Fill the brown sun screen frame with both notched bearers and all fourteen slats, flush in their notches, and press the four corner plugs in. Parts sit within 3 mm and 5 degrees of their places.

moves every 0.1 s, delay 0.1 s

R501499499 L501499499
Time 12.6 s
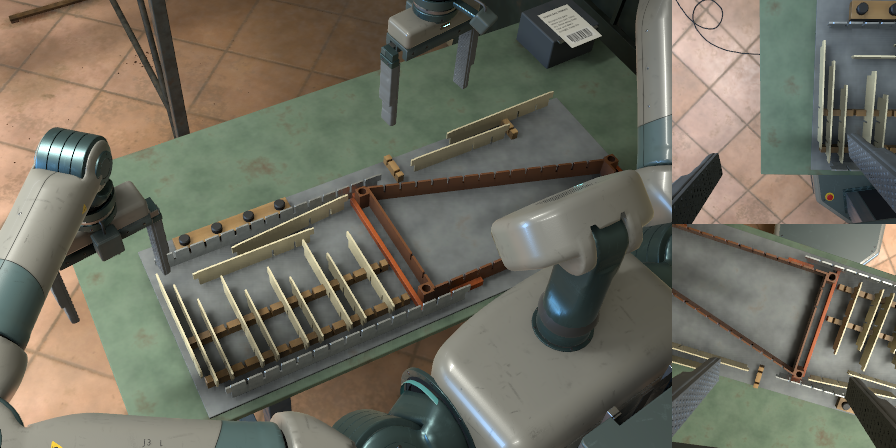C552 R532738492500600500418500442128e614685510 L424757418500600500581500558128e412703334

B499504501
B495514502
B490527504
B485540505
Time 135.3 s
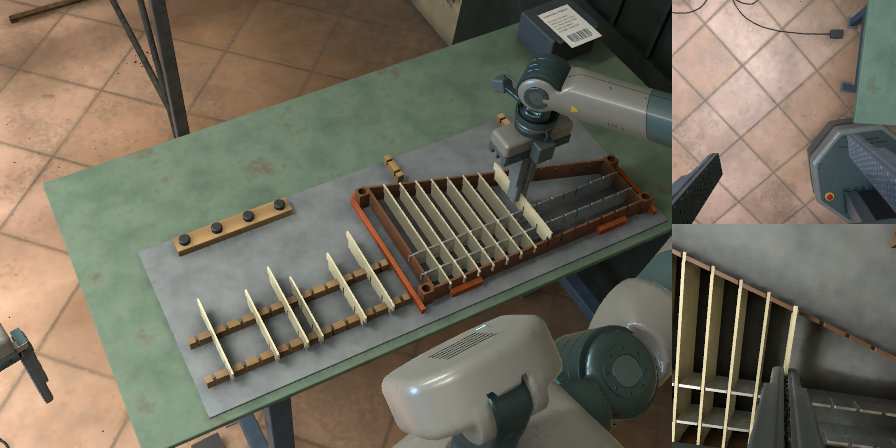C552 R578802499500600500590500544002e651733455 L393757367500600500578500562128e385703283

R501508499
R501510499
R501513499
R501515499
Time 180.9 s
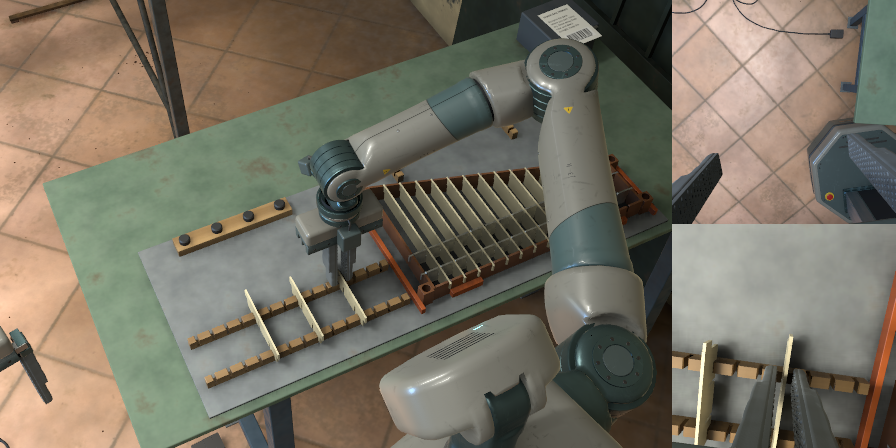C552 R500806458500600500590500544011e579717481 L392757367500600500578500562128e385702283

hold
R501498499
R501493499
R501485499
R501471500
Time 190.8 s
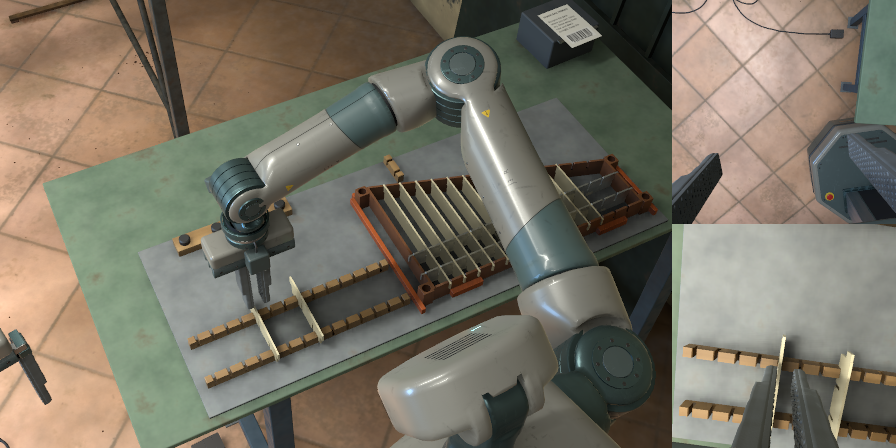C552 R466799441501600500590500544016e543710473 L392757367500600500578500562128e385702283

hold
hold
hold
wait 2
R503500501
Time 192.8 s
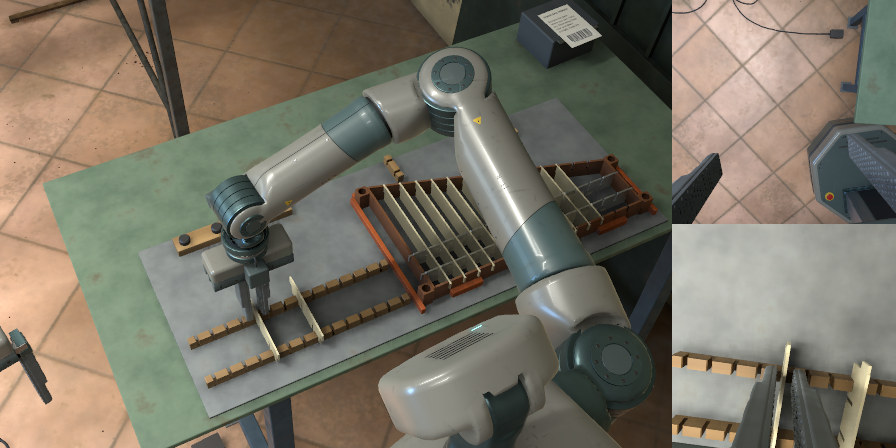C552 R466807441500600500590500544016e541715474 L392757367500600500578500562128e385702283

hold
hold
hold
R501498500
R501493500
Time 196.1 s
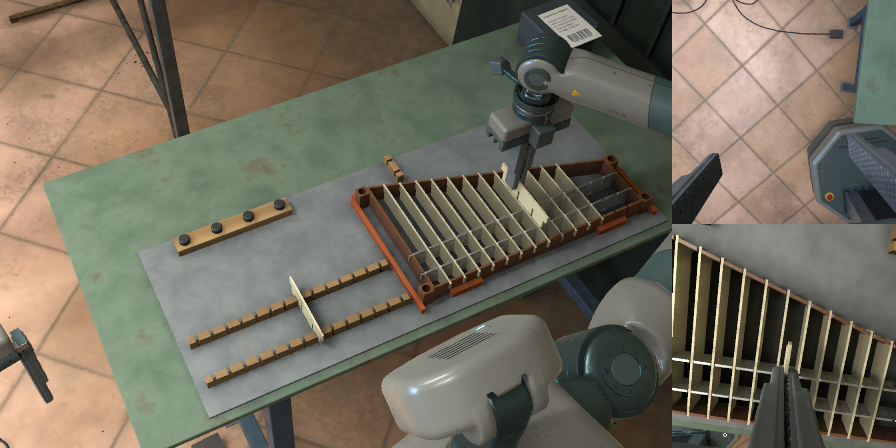C552 R577788496499600499590501544002e650731456 L393757367500600500578500562128e385702283

R566500530
R565502530
R562505529
R552512524
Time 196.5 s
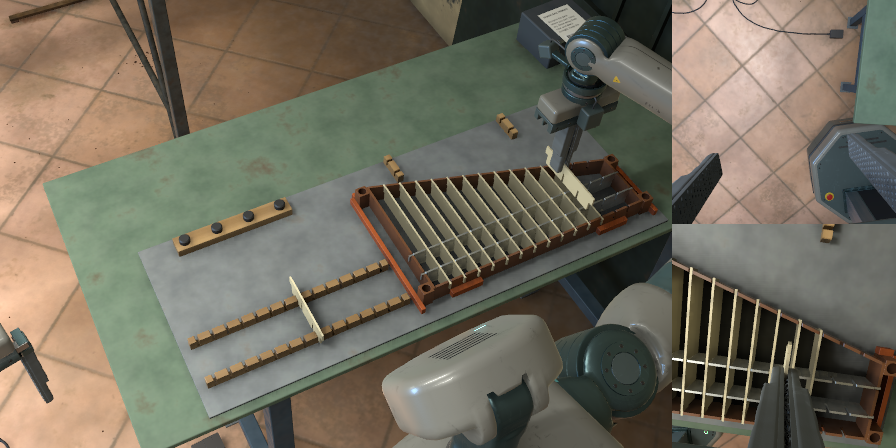C552 R598789506499600499590501544002e657736449 L393757367500600500578500562128e385702283

R540518519
R525521511
R513519506
hold
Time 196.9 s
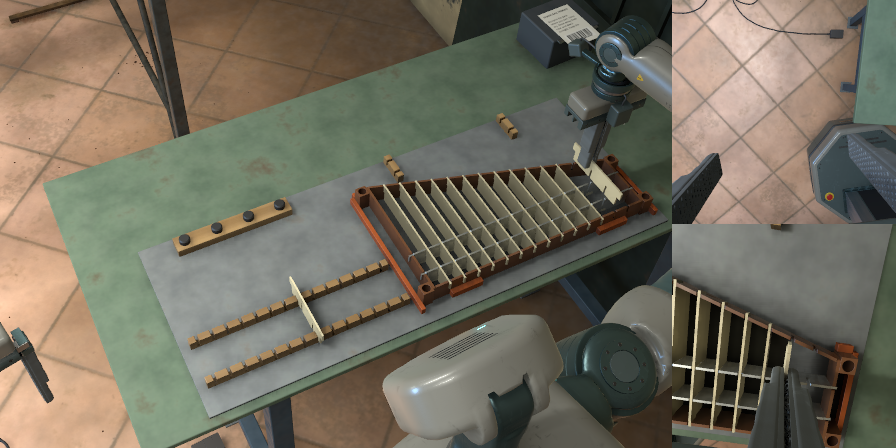C552 R610795513500600499590501544002e660738445 L393757367500600500578500562128e385702283

hold
R500501499
hold
hold
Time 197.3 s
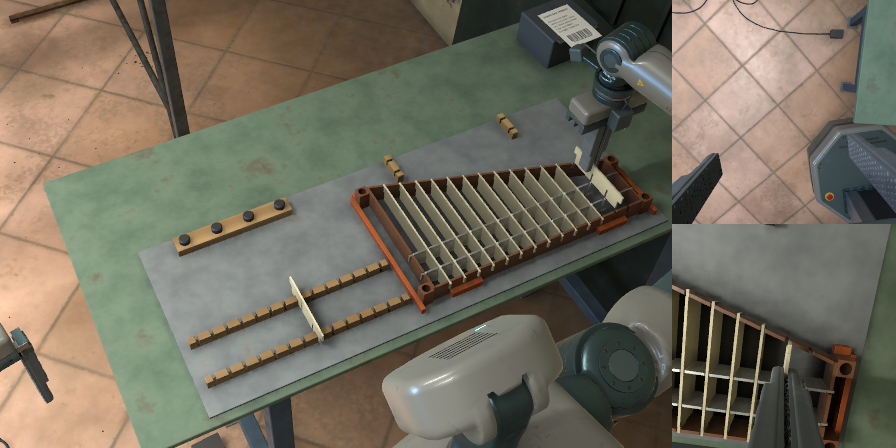C552 R611797513500600500590500544002e661739445 L393757367500600500578500562128e385702283

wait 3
R499498498
hold
R499498498
hold
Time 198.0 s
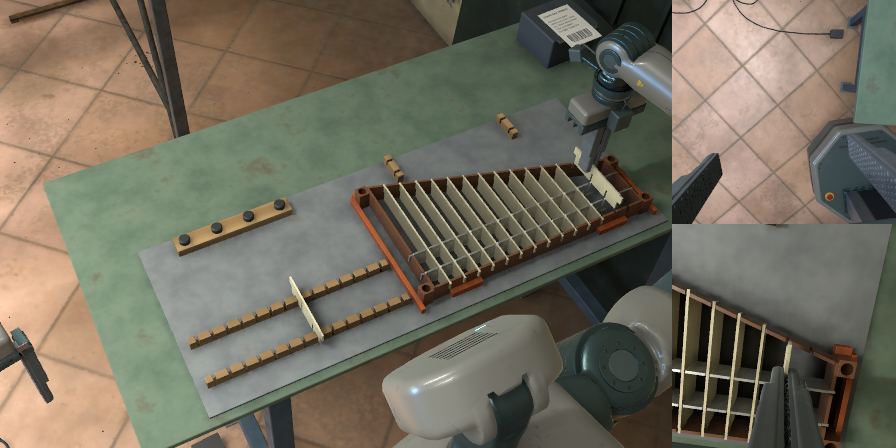C552 R611797513500600500590500544002e661739445 L393757367500600500578500562128e385702283

hold
R499500498
R499501498
R499503498
R500504499
R500507499
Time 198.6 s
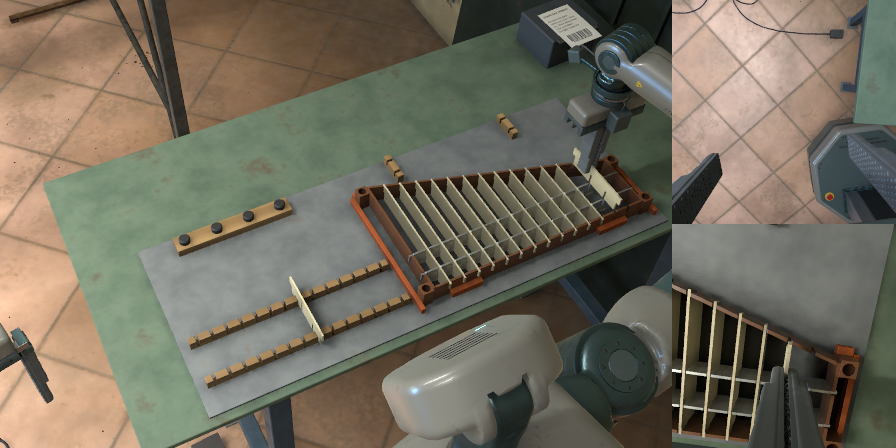C552 R610798513500600500590500544002e661739445 L393757367500600500578500562128e385702283

R500510499
R500511499
R500510499
R500508499
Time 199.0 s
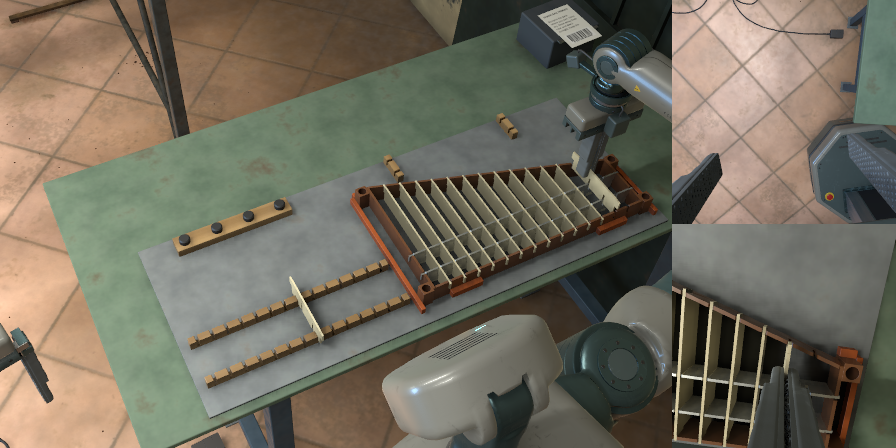C552 R610801513500600500590500544002e661739445 L393757367500600500578500562128e385702283

R501507499
R501509499
R500510499
R500511499
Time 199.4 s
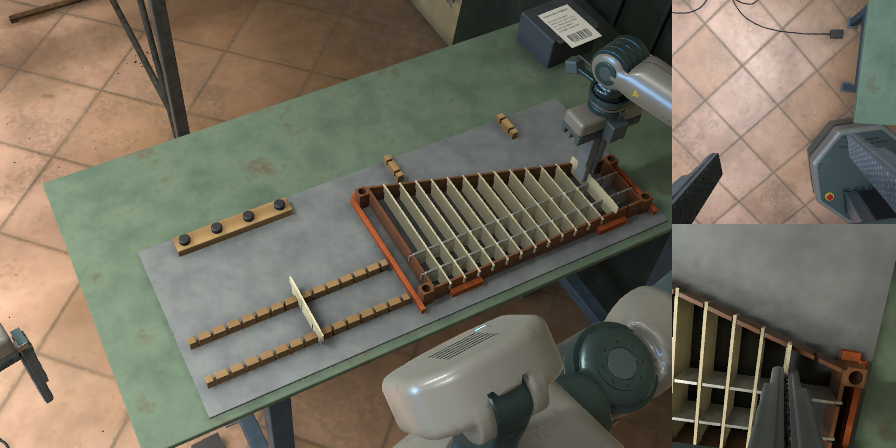C552 R610804513500600500590500544002e661739444 L393757367500600500578500562128e385702283

R499509499
hold
hold
R500500498
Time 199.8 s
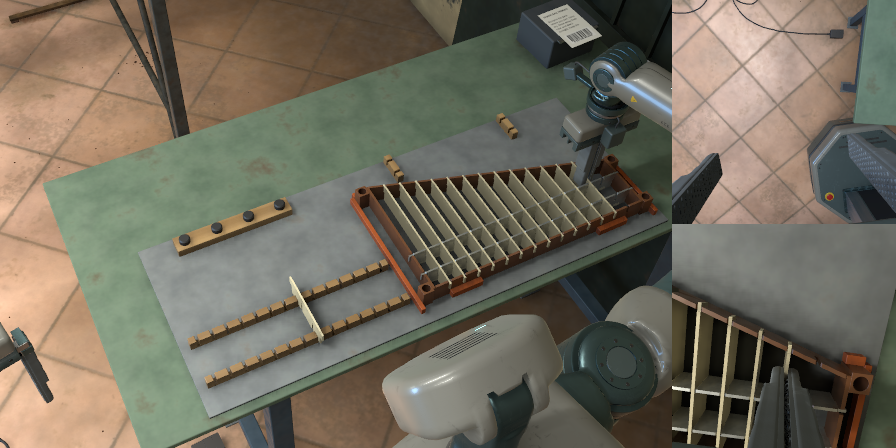C552 R610807513500600500590500544002e661739444 L393757367500600500578500562128e385702283

hold
hold
R500499498500500500514
hold
hold
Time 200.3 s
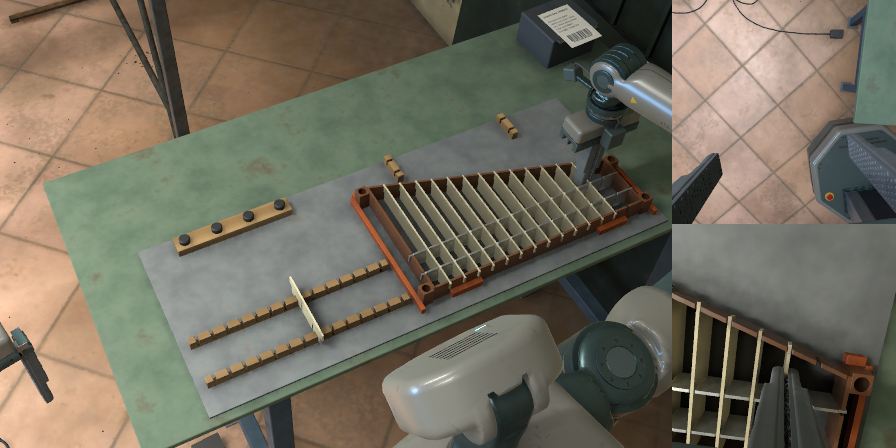C552 R610808513500600500590500544003e661739444 L393757367500600500578500562128e385702283

hold
R500492499
R500481499
R493469496
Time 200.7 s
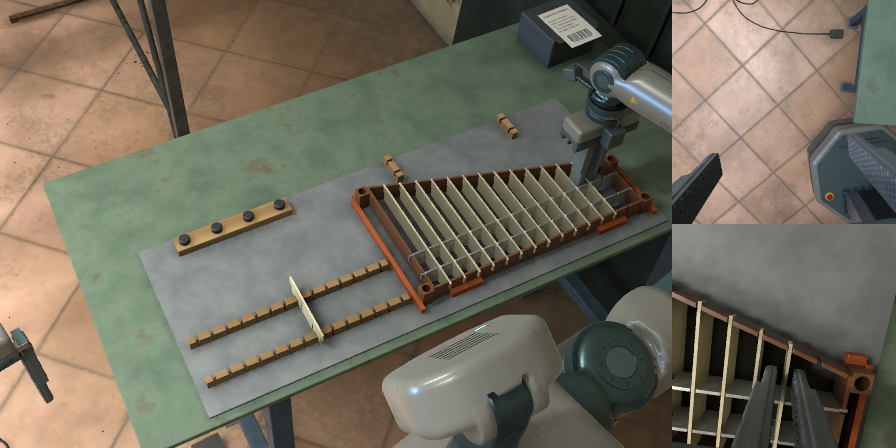C552 R610807513500600500590500544016e661739444 L393757367500600500578500562128e385702283

R482461490
R467464480
R452473472
R442484465500500500500
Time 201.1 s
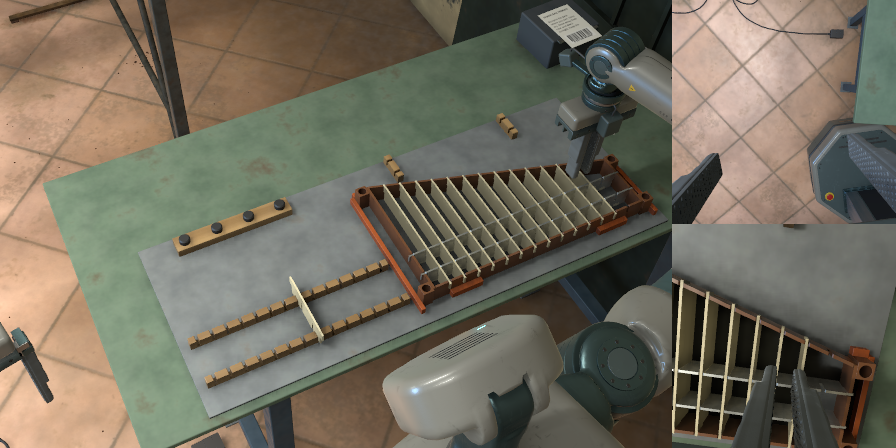C552 R604796509500600500590500544016e660738445 L393757367500600500578500562128e385702283

R436492462
R434496461
R433498460
R433499460e470485527
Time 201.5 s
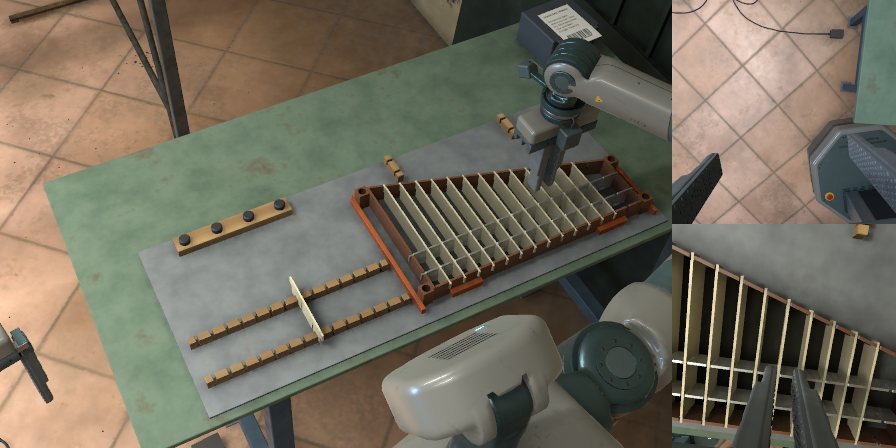C552 R585794498500600501590499544016e656736450 L393757367500600500578500562128e385702283

R432499460e466483530
R432499460e460480532
R433499460e455481533
R433499460e452480533
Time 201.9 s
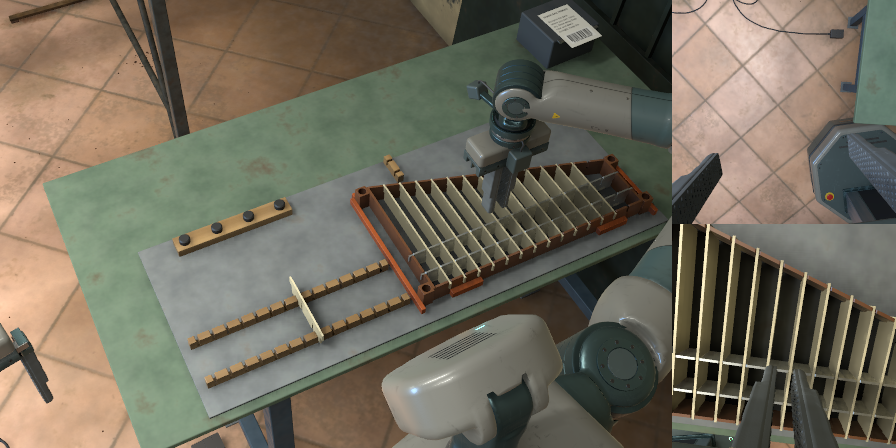C552 R563794486500600501590499544016e646731459 L393757367500600500578500562128e385702283

R433499460e446481533
R433499460e441480532
R433500460
R433500460
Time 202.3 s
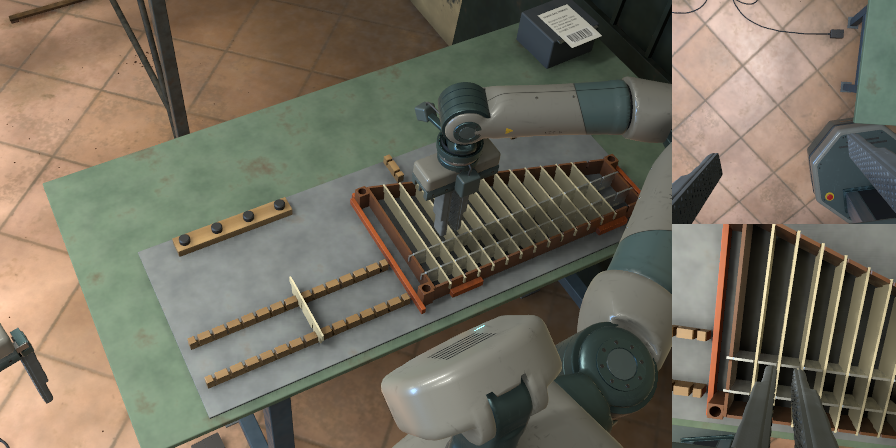C552 R542794473500600501590499544016e630725469 L393757367500600500578500562128e385702283

R433499460
R433499460e424485522
R434499460e422484517
R434500460e421486513
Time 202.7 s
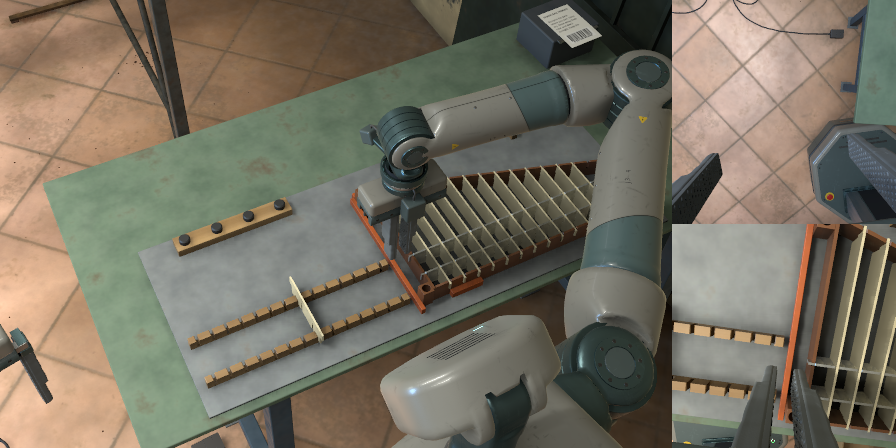C552 R524794463501600500590499544016e607719477 L393757367500600500578500562128e385702283

R434500461e419489508
R435501462e419491503
R438503464
R448509468
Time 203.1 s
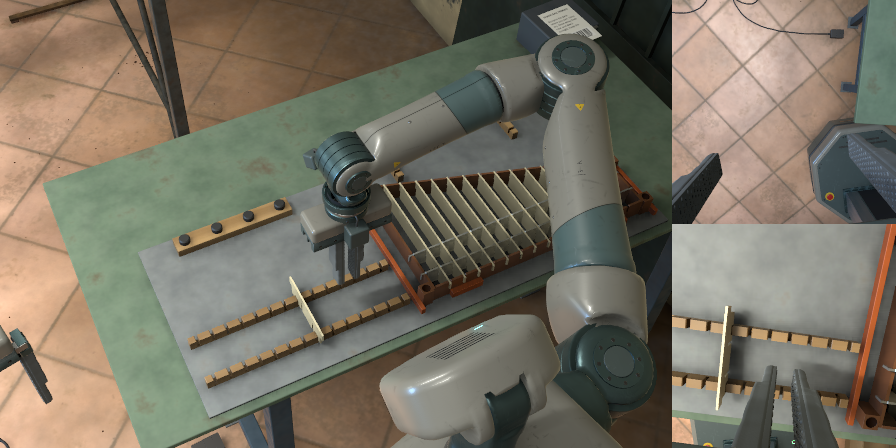C552 R503794450501600500590499544016e581715480 L392757367500600500578500562128e385702283

R460516475
R475517484
R487512491
hold
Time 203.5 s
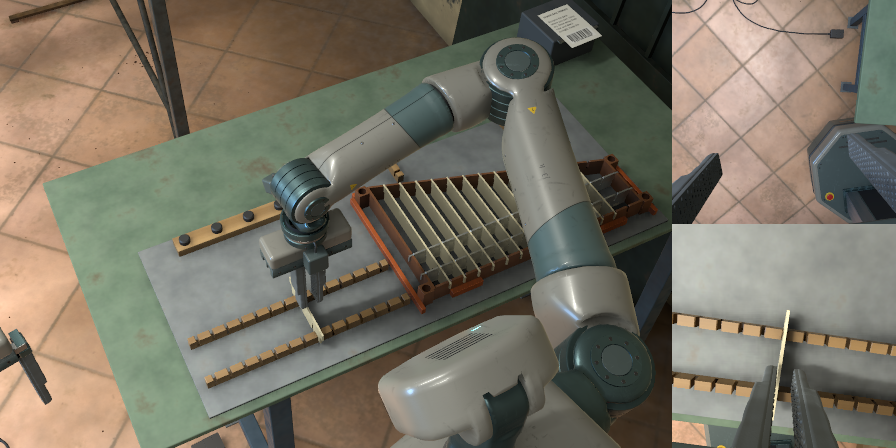C552 R488798441501600500590499544016e563716479 L392757367500600500578500562128e385702283

hold
hold
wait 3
R503500501
hold
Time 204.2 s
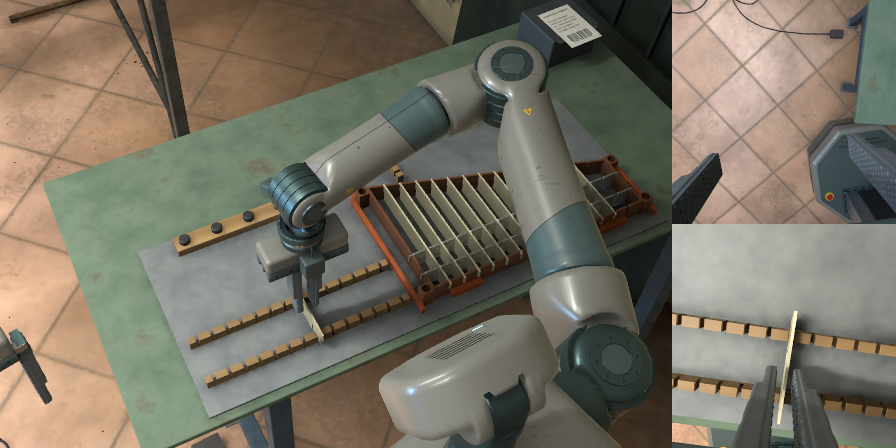C552 R487799440500600500590500544016e561717479 L392757367500600500578500562128e385702283

hold
hold
hold
R502504500
R502508500
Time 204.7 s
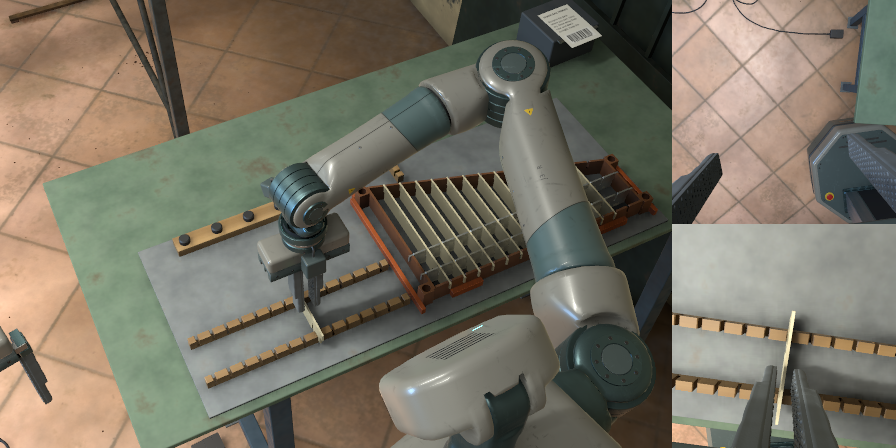C552 R487800441500600500590500544016e561717479 L392757367500600500578500562128e385702283

R502515500
R501518500
R501516500
R501512500
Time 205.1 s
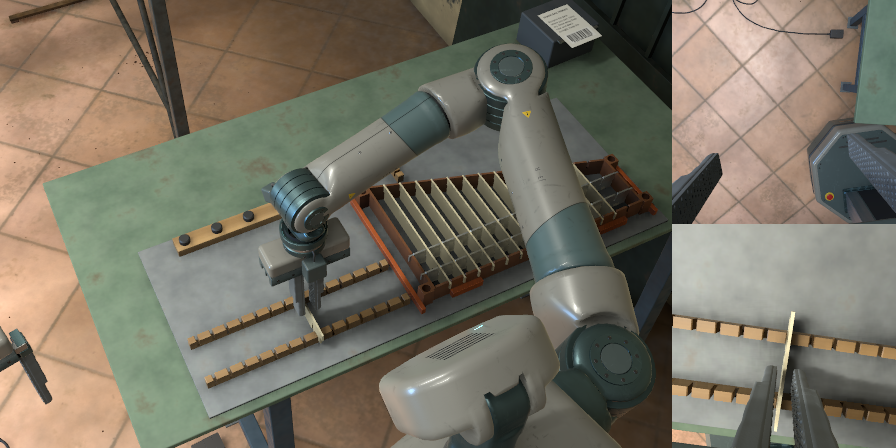C552 R487803441500600500590500544016e561719480 L392757367500600500578500562128e385702283

hold
hold
hold
R502500499500500500484
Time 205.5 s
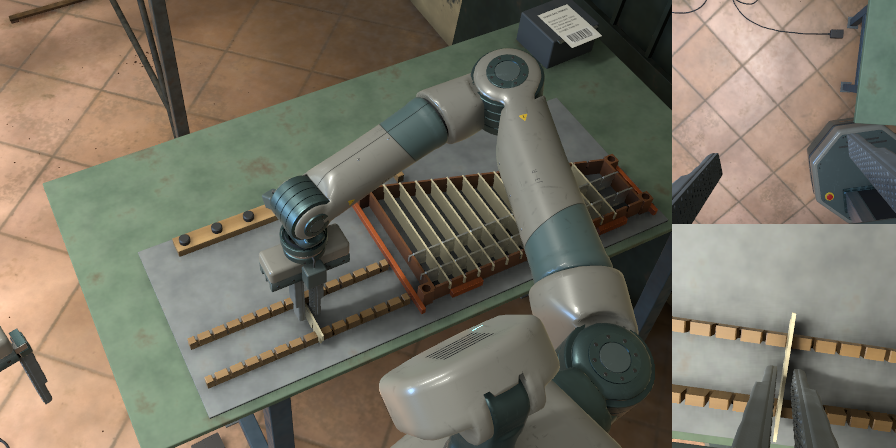C552 R487806441500600500590500544016e561721480 L392757367500600500578500562128e385702283

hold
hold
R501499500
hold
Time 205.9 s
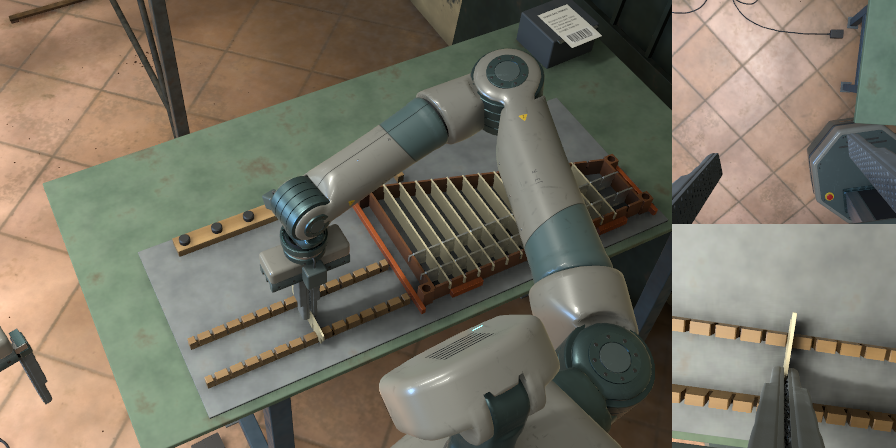C552 R487807441500600500590500544002e561721480 L392757367500600500578500562128e385702283

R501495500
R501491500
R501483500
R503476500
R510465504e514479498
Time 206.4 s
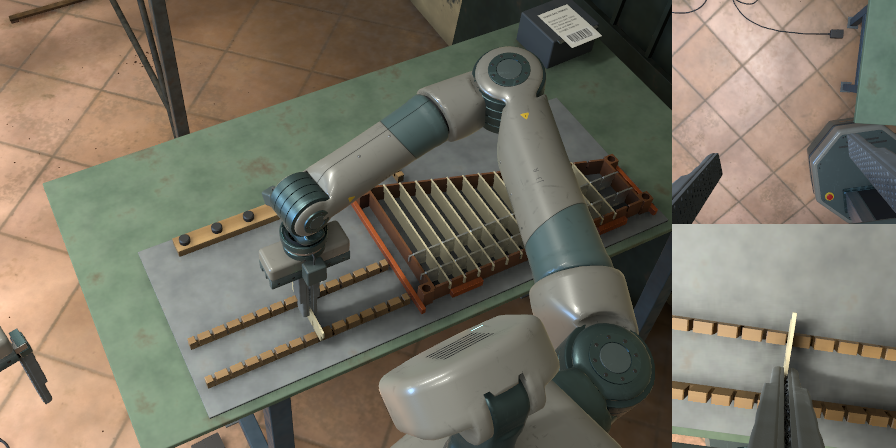C552 R487804441500600500590500544002e561720480 L392757367500600500578500562128e385702283

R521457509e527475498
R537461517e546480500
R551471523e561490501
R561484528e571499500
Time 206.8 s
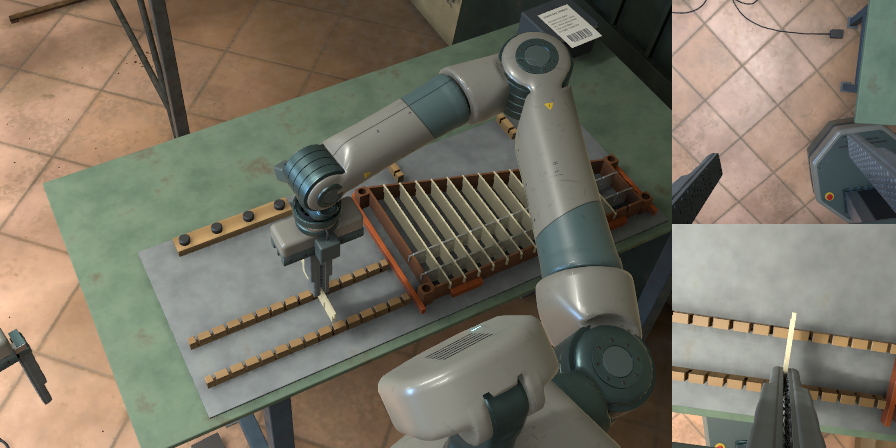C552 R494792444500600500590500544003e568713479 L392757367500600500578500562128e385702283

R565492531
R567497531
R567499531
R567499531
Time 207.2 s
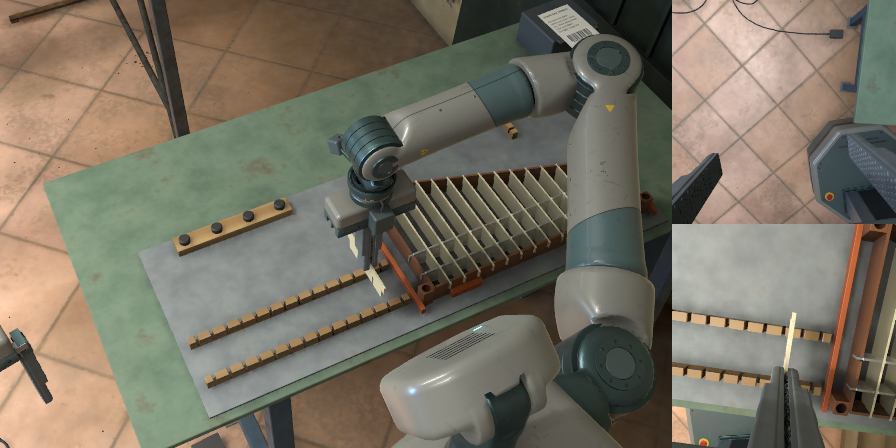C552 R514789454499600500590501544002e592714479 L393757367500600500578500562128e385703283

R568499531
R568499531e573517477
R568500531e570517473
R567500531e567517470
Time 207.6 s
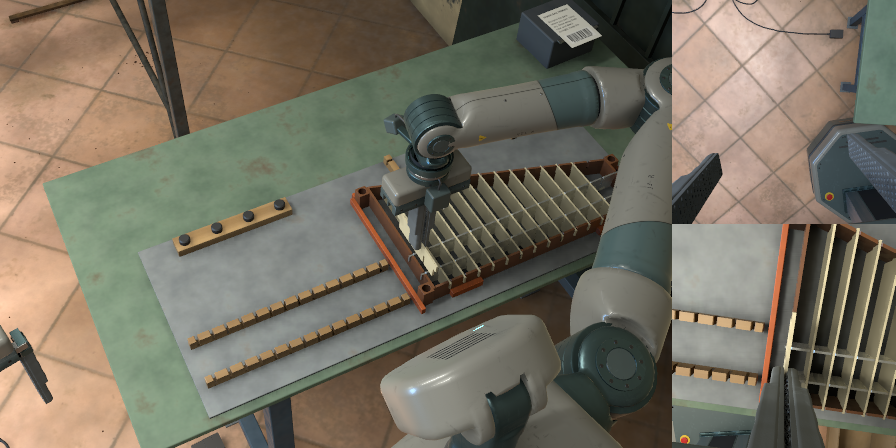C552 R535789465499600500590501544002e617720474 L393757367500600500578500562128e385702283

R566500531
R566499531
R567499531
R567499531
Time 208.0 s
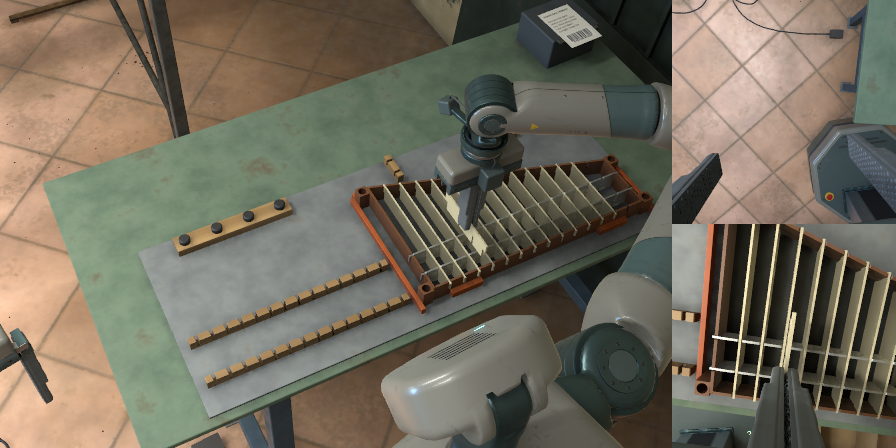C552 R555789475499600500590501544002e638726464 L393757367500600500578500562128e385702283

R567499531
R567499531
R567499531
R567499531
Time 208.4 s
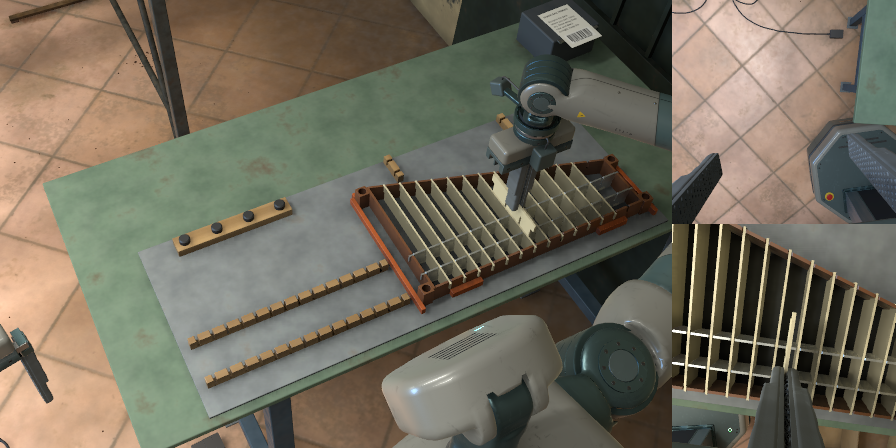C552 R576789485499600500590501544002e653733453 L393757367500600500578500562128e385702283

R567499532
R567499531
R567500531
R566501530e513511482
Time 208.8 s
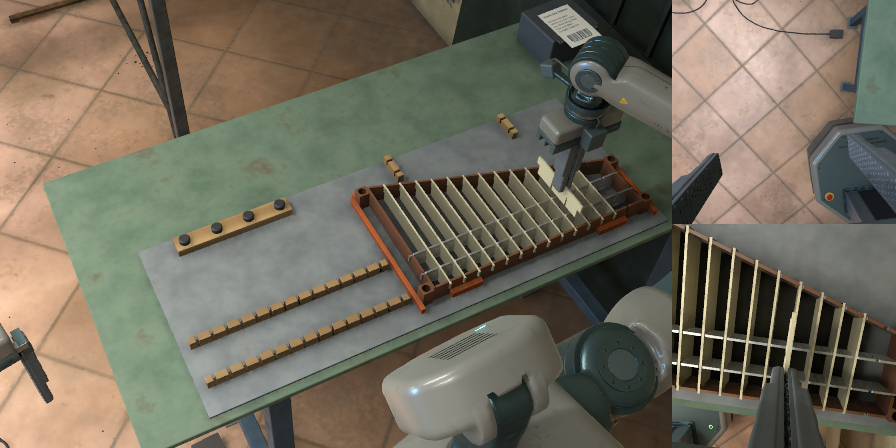C552 R597789496499600499590501544002e661738444 L393757367500600500578500562128e385702283

R563504529e509510486
R554510525e507510489
R542516520
R527519513
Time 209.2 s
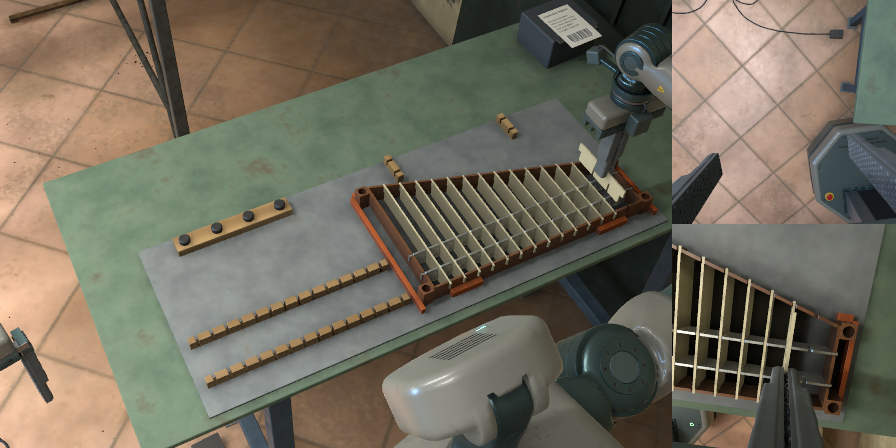C552 R616791505499600499590501544002e666742438 L393757367500600500578500562128e385703283

R514518507
R505512502501500500500
hold
R500501499
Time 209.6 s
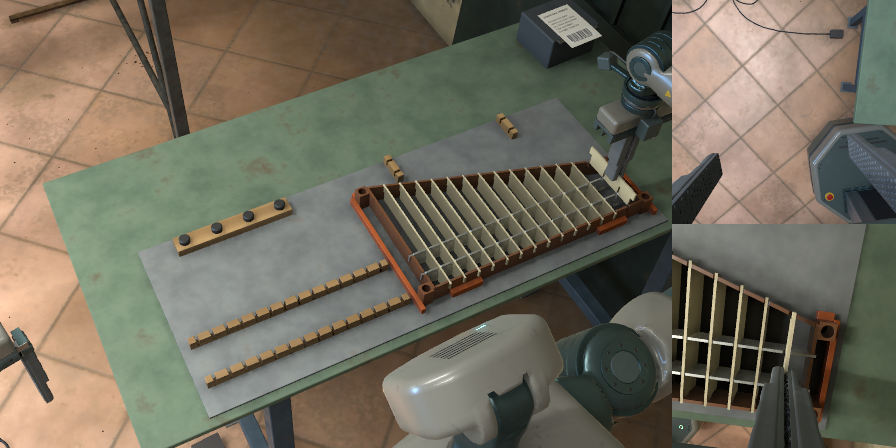C552 R621797508500600500590500544002e667743437 L393757367500600500578500562128e385702283

hold
hold
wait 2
R498498498
hold
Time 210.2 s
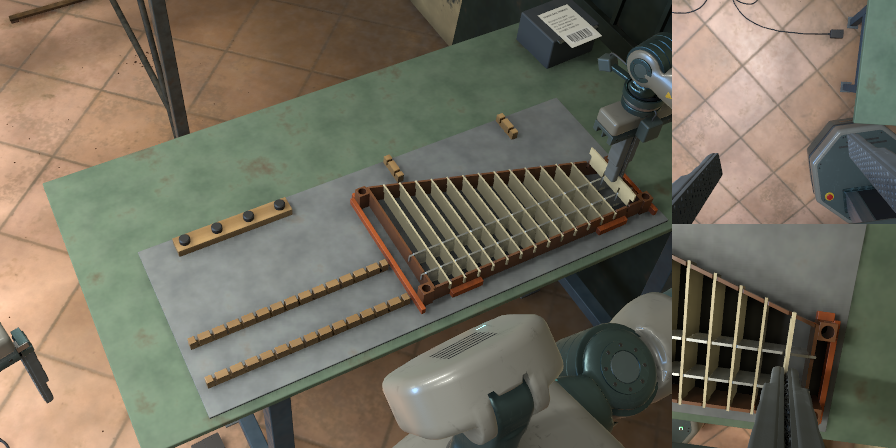C552 R621797508499600500590500544002e667743436 L393757367500600500578500562128e385702283

hold
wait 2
R500497499
R499496500
R499497500
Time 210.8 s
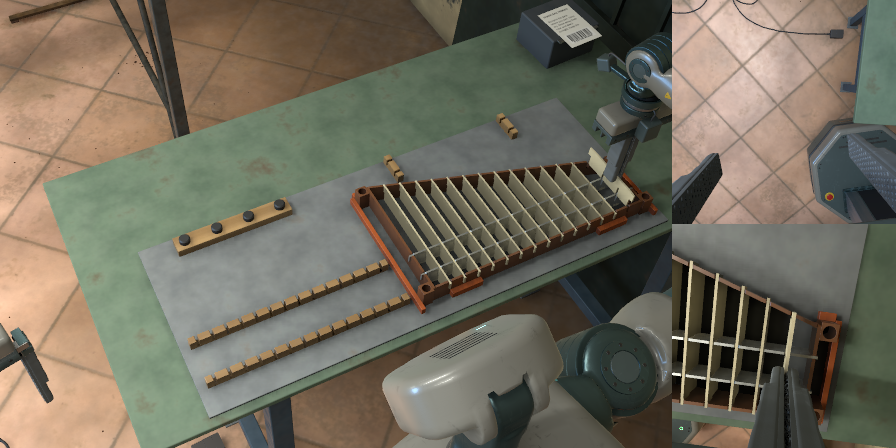C552 R621797507499600500590500544002e667743436 L393757367500600500578500562128e385702283

R499500499
R500506499
R500510498
R501511498
